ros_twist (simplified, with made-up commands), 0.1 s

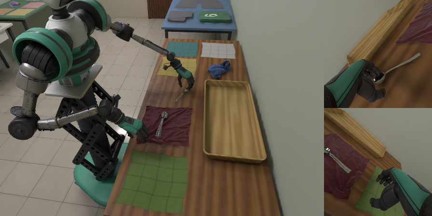R 334 -203 901, 9 1 -100, 100 0 9, 50, tips 15 14 124, 21 79 125, 4 79 125, -13 80 122, -28 81 110. L 515 348 809, 7 -3 -100, -91 42 -7, 44, tips 15 -17 124, 21 -76 125, 4 -77 126, -13 -77 122, -28 -79 109. Base. Camera 575 -858 1680, -14 74 -66, 99 15 -3

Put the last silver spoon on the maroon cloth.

right_twist: {linear: {x: 0.000, y: 0.000, z: 0.000}, angular: {x: 0.00, y: 0.00, z: 0.00}}
right_gripper: {position: 0.050}
right_thumb: {thumb_x: 0.000, thumb_y: 0.000, thumb_z: 0.000}
right_index: {index_x: 0.000, index_y: 0.000, index_z: 0.000}
right_middle: {middle_x: 0.000, middle_y: 0.000, middle_z: 0.000}
right_ring: {ring_x: 0.000, ring_y: 0.000, ring_z: 0.000}
right_little: {little_x: 0.000, little_y: 0.000, little_z: 0.000}
left_twist: {linear: {x: 0.024, y: -0.022, z: -0.004}, angular: {x: 0.00, y: 0.00, z: 0.00}}
left_gripper: {position: 0.046}
left_thumb: {thumb_x: 0.000, thumb_y: 0.000, thumb_z: 0.000}
left_index: {index_x: 0.000, index_y: 0.000, index_z: 0.000}
left_middle: {middle_x: 0.000, middle_y: 0.000, middle_z: 0.000}
left_ring: {ring_x: 0.000, ring_y: 0.000, ring_z: 0.000}
left_little: {little_x: 0.000, little_y: 0.000, little_z: 0.000}
cmd_vel: {linear: {x: 0.000, y: 0.000}, angular: {z: 0.00}}
